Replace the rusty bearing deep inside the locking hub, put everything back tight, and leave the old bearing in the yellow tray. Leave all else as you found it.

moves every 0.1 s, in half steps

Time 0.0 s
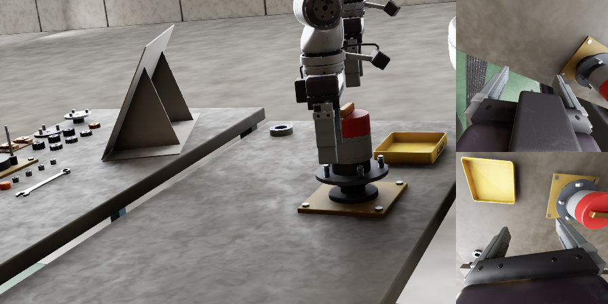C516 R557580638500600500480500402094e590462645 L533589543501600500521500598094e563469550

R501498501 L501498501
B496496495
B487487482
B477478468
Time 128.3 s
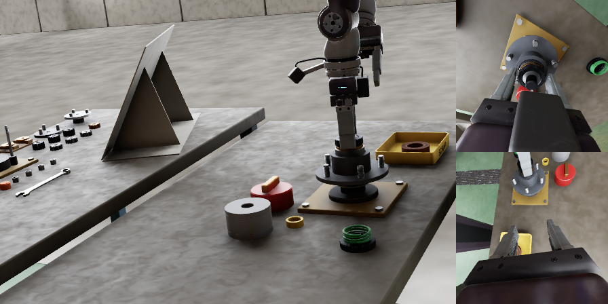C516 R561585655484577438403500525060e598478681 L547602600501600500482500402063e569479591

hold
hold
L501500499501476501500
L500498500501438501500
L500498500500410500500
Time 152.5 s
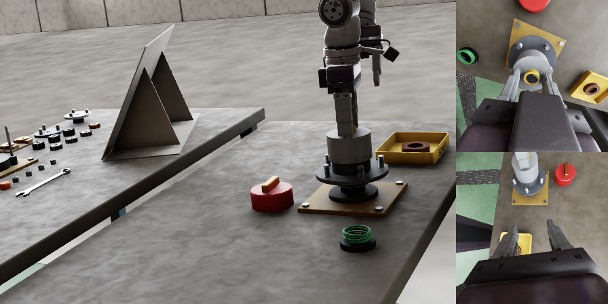C516 R562585655484577438403500525060e598478681 L547596601500600500530500595049e573475590

hold
L501496499
L501478499
L501462490
L497462455
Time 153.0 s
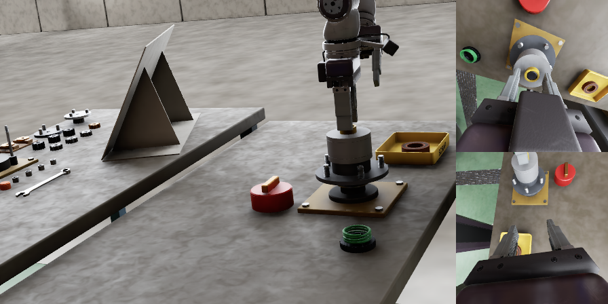C516 R561585655484577438403500525060e598478681 L547592600500600500530500595049e575472588

L491474417500500500526
L488496393
L487512385
L489524383
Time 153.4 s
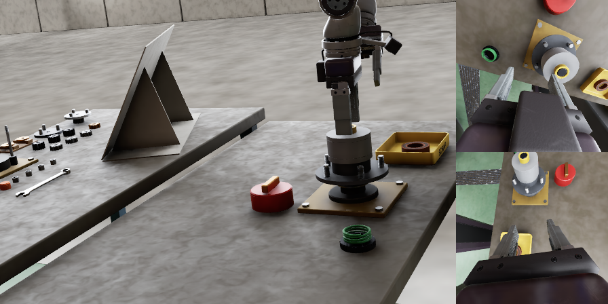C516 R562585655484577438403500525060e598478681 L545591581500600501530499595075e574470576

L487528385
L489538389
L491548393
L493564403
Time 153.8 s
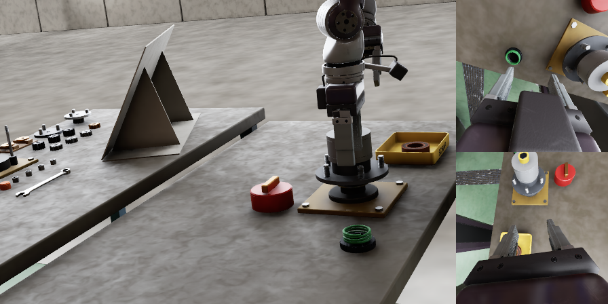C516 R562585655484577438403500525060e598478681 L542598558500600501530499595075e568476561

L492576418
L494580444
L498576466
L502558486
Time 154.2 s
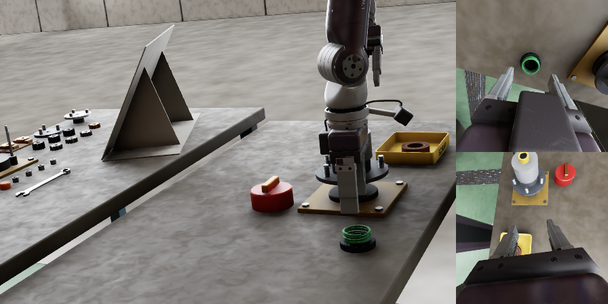C516 R561585655484577438403500525060e598478681 L541614546501600501530499595075e561490551

L501540496
L501520501
hold
L503500500
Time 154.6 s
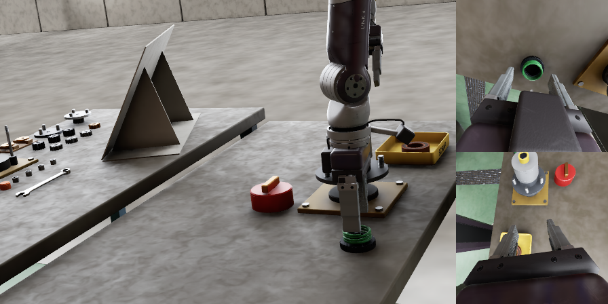C516 R561585655484577438403500525060e598478681 L541620545500600500530499595075e559495551

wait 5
L501498501
hold
hold
L503510503
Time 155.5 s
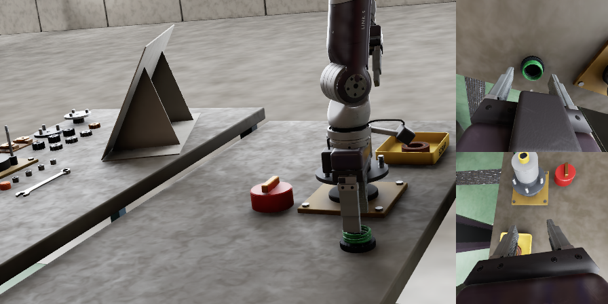C516 R561585655484577438403500525060e598478681 L541620545500600500530500595075e559495551

L503522503
L501536501
L501542501
L501534501
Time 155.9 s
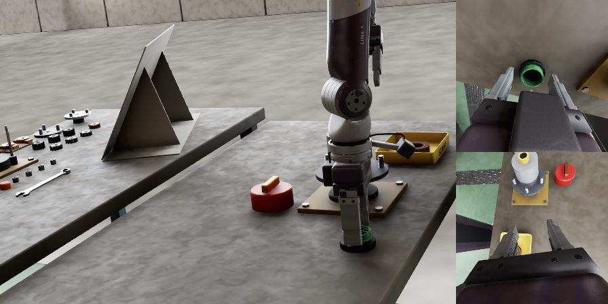C516 R561585655484577438403500525060e598478681 L541626545500600500530500595075e556501550

L501522501
L503510500
hold
hold
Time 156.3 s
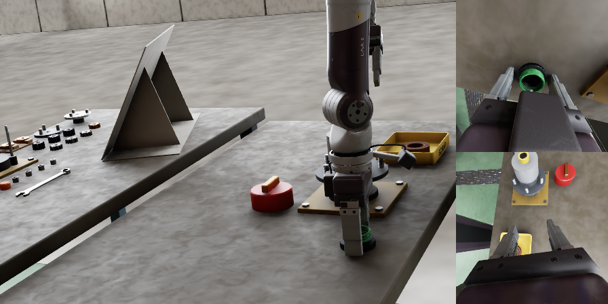C516 R561585655484577438403500525060e598478681 L541630545500600500530500595075e555504550

L501498501500500500472
hold
hold
hold
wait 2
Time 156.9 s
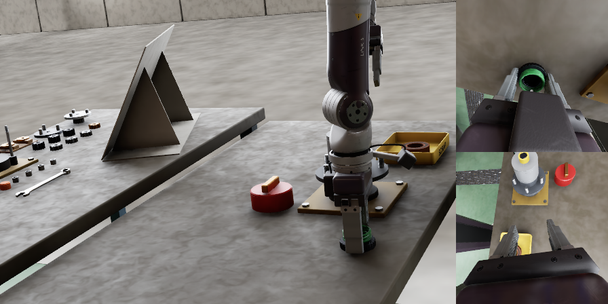C516 R561585655484577438403500525060e598478681 L541630546500600500530500595057e555504550

L503480500
L501456501
L502426504
L504406511
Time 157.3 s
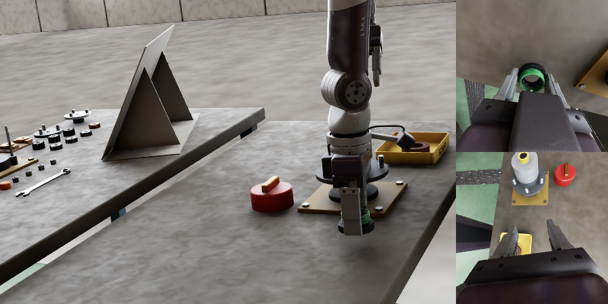C516 R561585655484577438403500525060e598478681 L541620546500600500530500595057e558497551

L506396527
L507400544
L508408563
L510418579
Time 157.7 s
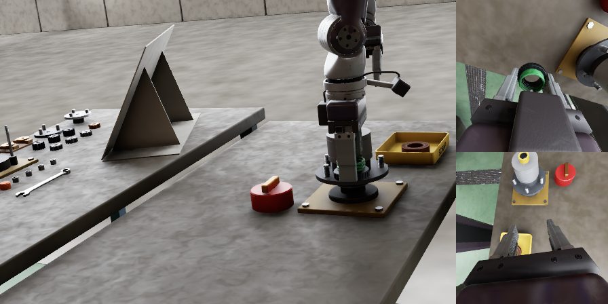C516 R561585655484577438403500525060e598478681 L542600556500600500530500595057e566479559

L514434590
L515448598
L514462605
L515470610
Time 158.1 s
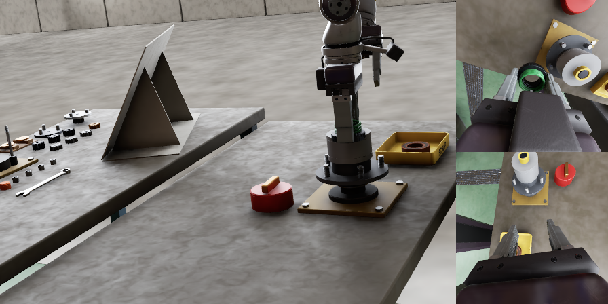C516 R561585655484577438403500525060e598478681 L544591576500600499530501595057e573470572

L515476610
L515480604
L513488591
L511498572
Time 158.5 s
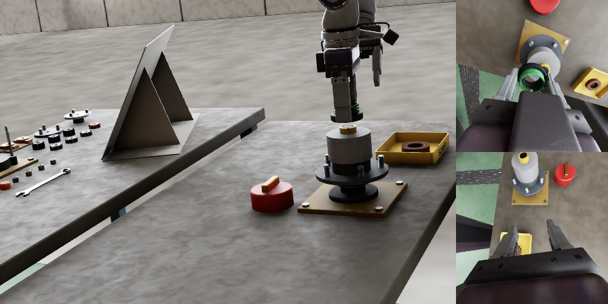C516 R562585655484577438403500525060e598478681 L547588596500600499530501595057e577468584

L509510548
L503516527
L504514511
hold
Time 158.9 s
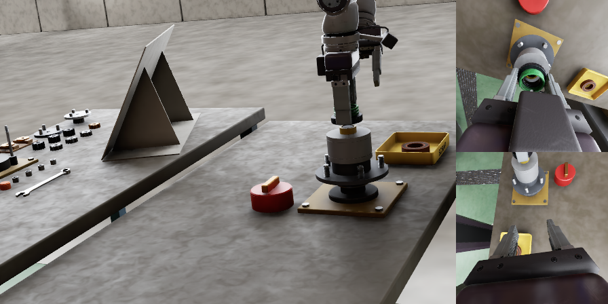C516 R561585655484577438403500525060e598478681 L547591601500600500530500595057e576471589

hold
hold
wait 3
L500498497
hold
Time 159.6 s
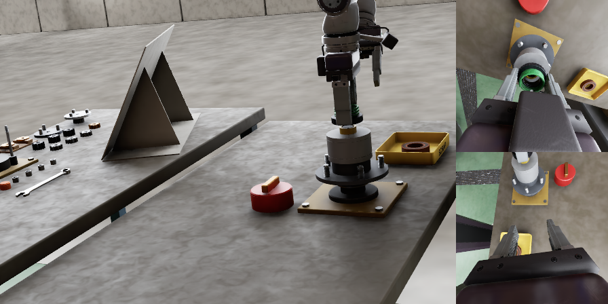C516 R561585655484577438403500525060e598478681 L547591601500600500530500595057e576471589

hold
hold
L503502500
L506508500
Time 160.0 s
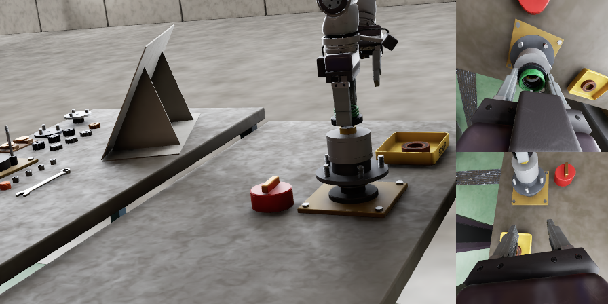C516 R562585655484577438403500525060e598478681 L547592601500600500530500595057e576471589

L504512498
L501514499
L500514500
L503514500
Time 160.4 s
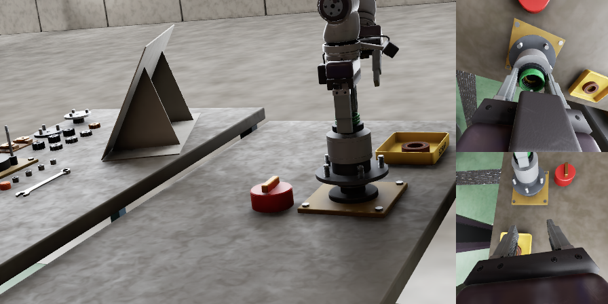C516 R561585655484577438403500525060e598478681 L547595601500600500530500595057e574473589

hold
hold
hold
hold
L501500499
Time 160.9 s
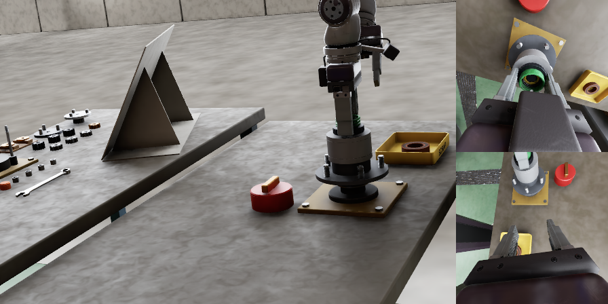C516 R561585655484577438403500525060e598478681 L548596601500600500530500595057e573474590

L501502499500500500517
hold
hold
hold
L503496500
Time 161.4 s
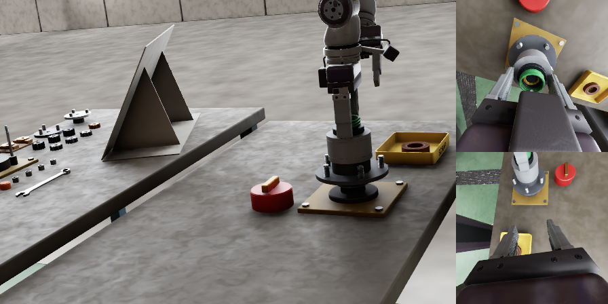C516 R561585655484577438403500525060e598478681 L548596601500600500530500595074e573475590

L503480500
L500462500
L485446502
L463442505500500500521
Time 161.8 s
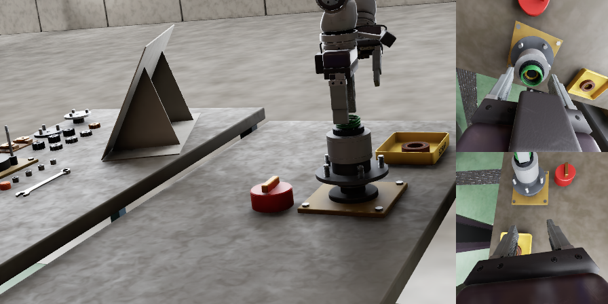C516 R562585655484577438403500525060e598478681 L545588601500600500530500595074e576470588

L434462508
L410490511
L400514513
L399526515
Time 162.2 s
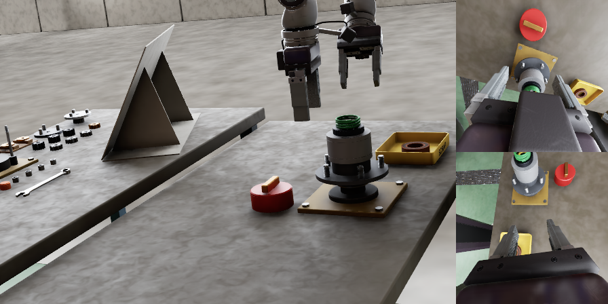C516 R561585655484577438403500525060e598478681 L527587604501600500530500595094e569474588

L409540513
L417554512
L435572510
L452584506
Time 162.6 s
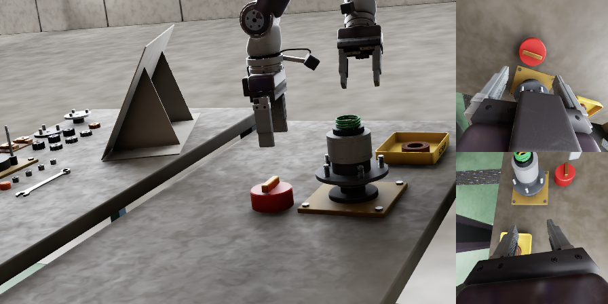C516 R561585655484577438403500525060e598478681 L511600606501600499530500595094e557489591

L473582503
L487572502
L496554502
L500536500
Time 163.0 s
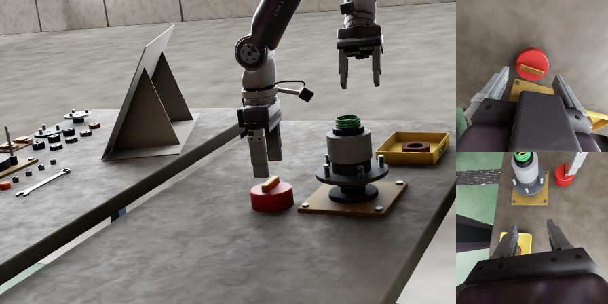C516 R561585655484577438403500525060e598478681 L508613606501600500530500595094e551502592

hold
L503504500
hold
hold
hold
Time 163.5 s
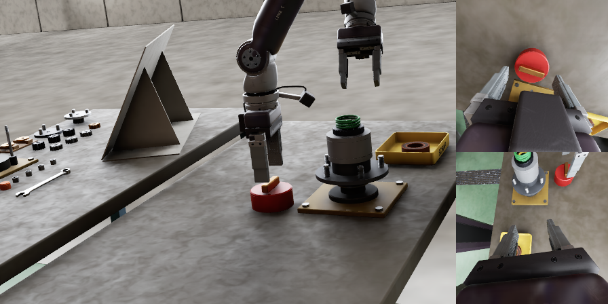C516 R562585655484577438403500525060e598478681 L508615606500600500530500595094e551504592

L501514499
L501530499
L501548499
L500552500
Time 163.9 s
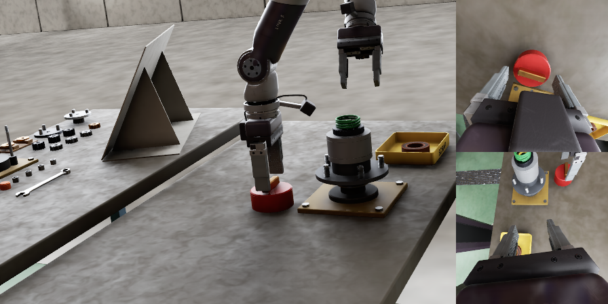C516 R562585655484577438403500525060e598478681 L508620606500600500530500595094e550509593

L501546499
L501530499
L501514499
L503504500
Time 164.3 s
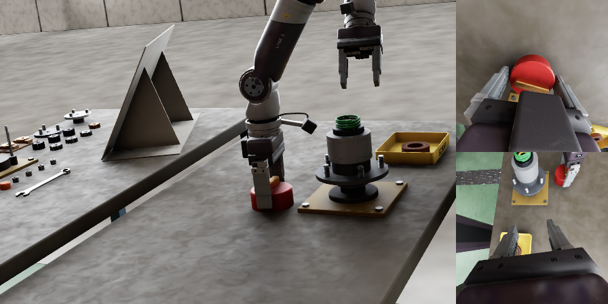C516 R561585655484577438403500525060e598478681 L508628606500600500530500595094e548515593

hold
L503498500500500500478
hold
hold
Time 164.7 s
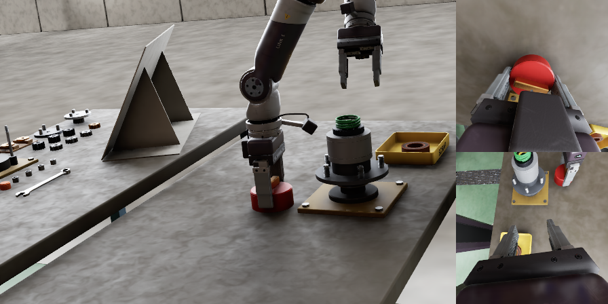C516 R561585655484577438403500525060e598478681 L508628606500600500530500595083e548515593

hold
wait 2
L501478499
L501454499
L503422500
